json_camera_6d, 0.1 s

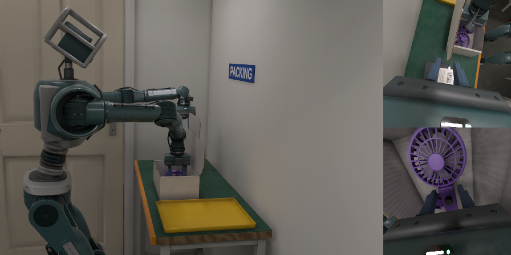R -68 238 1778, -3 98 18, 98 0 20, 50. L -30 9 1986, 8 91 -41, -98 -1 -20, 30. Base. Camera 594, 3 -98 -17
{"right": {"position": [-0.068, 0.238, 1.778], "rotation": [-0.197, -0.180, 0.964, 0.980, -0.003, 0.200], "gripper": 0.050}, "left": {"position": [-0.030, 0.009, 1.986], "rotation": [0.184, -0.415, -0.891, -0.980, -0.007, -0.200], "gripper": 0.030}, "base": [0.000, 0.000, 0.000]}

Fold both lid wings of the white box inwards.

{"right": {"position": [-0.070, 0.201, 1.758], "rotation": [-0.196, -0.210, 0.958, 0.980, -0.002, 0.200], "gripper": 0.050}, "left": {"position": [-0.031, 0.009, 1.986], "rotation": [0.184, -0.415, -0.891, -0.980, -0.006, -0.199], "gripper": 0.031}, "base": [0.000, 0.000, 0.000]}
